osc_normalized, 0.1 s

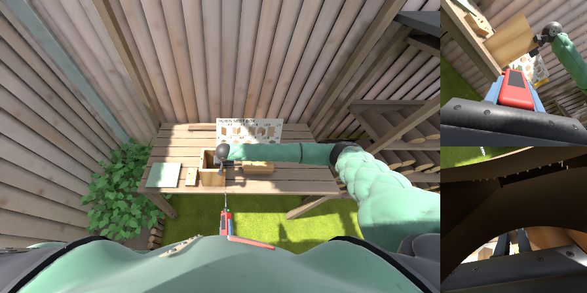R 592 -22 846, 16 -1 -99, 1 100 -1, 15. L 283 -30 832, 100 0 0, 0 -71 70, 42. Base. Head 0 52. Camera 135 -1 1643, 61 0 -79, 0 -100 0

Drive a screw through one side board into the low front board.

[0.006, -0.004, -0.001, 0.000, 0.000, 0.000, 0.99, 0.000, 0.000, 0.000, 0.000, 0.000, 0.000, 0.42, 0.000, 0.000, 0.000, 0.000, 0.000]
